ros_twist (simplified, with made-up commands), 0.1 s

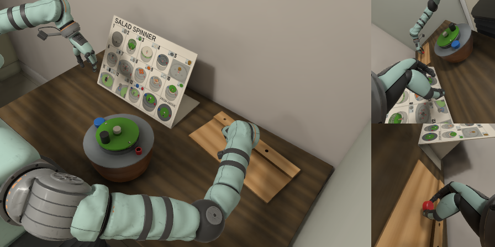R 623 -301 52, 22 -14 -97, 53 85 0, 12, tips 13 21 104, 13 54 105, 6 37 55. L 465 206 225, 0 0 -100, -17 99 0, 24, tips 13 -14 104, 13 -64 105, 6 -36 62. Base. Camera -8 -572 878, 54 40 -74, 62 -78 3

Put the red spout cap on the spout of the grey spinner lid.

right_twist: {linear: {x: -0.150, y: 0.103, z: 0.078}, angular: {x: -0.01, y: -0.01, z: 0.67}}
right_gripper: {position: 0.000}
right_thumb: {thumb_x: 0.000, thumb_y: 0.000, thumb_z: 0.000}
right_index: {index_x: 0.000, index_y: 0.000, index_z: 0.000}
right_middle: {middle_x: 0.000, middle_y: 0.000, middle_z: 0.000}
left_twist: {linear: {x: 0.000, y: 0.000, z: 0.000}, angular: {x: 0.00, y: 0.00, z: 0.00}}
left_gripper: {position: 0.024}
left_thumb: {thumb_x: 0.000, thumb_y: 0.000, thumb_z: 0.000}
left_index: {index_x: 0.000, index_y: 0.000, index_z: 0.000}
left_middle: {middle_x: 0.000, middle_y: 0.000, middle_z: 0.000}
cmd_vel: {linear: {x: 0.000, y: 0.000}, angular: {z: 0.00}}
